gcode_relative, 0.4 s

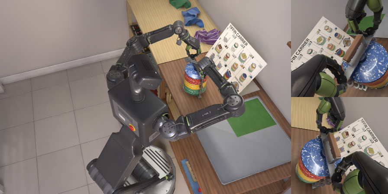R 498 -49 1038, -1 0 -100, 93 36 -1, 21, tips 15 27 125, 23 63 125, 6 63 125, -10 43 56, -22 41 51. L 572 113 1039, 0 2 -100, -59 81 1, 20, tips 17 -31 124, 24 -66 125, 5 -65 125, -10 -40 62, -21 -39 56. Base. Camera -470 -662 2286, 38 47 -80, 74 -67 -4

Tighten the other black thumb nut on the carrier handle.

T1 G91 G1 X0.2 Y0.0 Z0.0 A0.0 B0.0 C0.0 S6.3
T1 M100 (thumb) 0.0 -2.1 1.0
T1 M100 (index) 1.2 2.0 1.4
T1 M100 (middle) 0.1 0.9 1.0
T1 M100 (ring) 0.2 -0.4 1.4
T2 G91 G1 X0.1 Y-0.3 Z0.8 A0.0 B0.0 C16.6 S25.4
T2 M100 (thumb) 0.1 9.1 2.0
T2 M100 (index) 0.5 -6.4 1.2
T2 M100 (middle) -0.8 -5.4 1.3
